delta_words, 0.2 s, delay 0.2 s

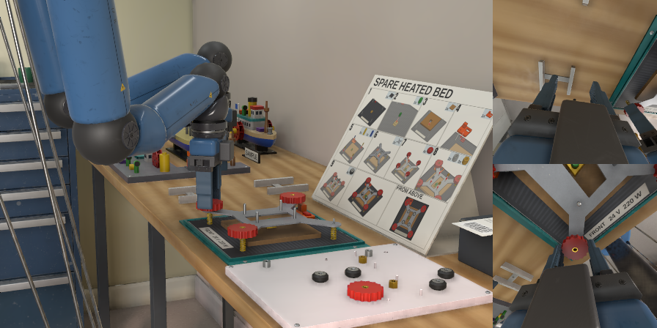R -72 360 1402, 0 100 0, -22 0 -97, 49. L -70 330 1609, 0 100 0, 37 0 -93, 64. Base. Camera 405, 0 20 98, 100 0 0

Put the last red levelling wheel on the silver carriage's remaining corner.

R up 1 tipaway 0 open 14 L right 0 B500500500
